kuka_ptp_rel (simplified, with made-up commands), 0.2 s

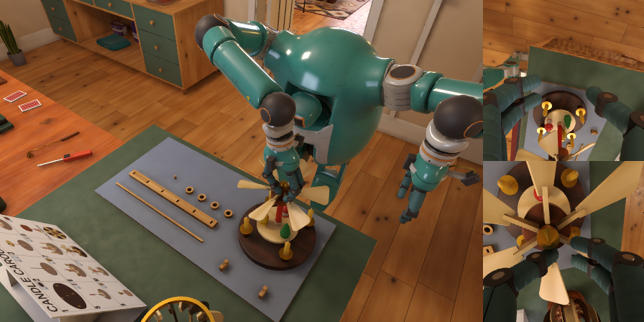R joints 127 27 -97 77 123 -68 -16, 461 107 240, 1 17 -99, 8 98 17, 13, tips 0 -14 144, 12 16 147, -12 16 147. L joints 91 96 -56 110 -70 102 49, 391 365 306, 0 0 -100, 99 17 0, 50, tips 0 34 145, 12 -33 147, -12 -33 147. Torso joints 467. Base. Camera 946 321 850, -59 -41 -69, -58 81 0

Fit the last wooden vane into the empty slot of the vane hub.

R: PTP_REL {A1 0.23, A2 -0.15, A3 0.29, A4 -0.47, A5 0.18, A6 -0.49, A7 -0.09}
R: GRIP(21.4)
R: SET_thumb({thumb_x 0.0, thumb_y -1.6, thumb_z 0.2})
L: GRIP(50.3)
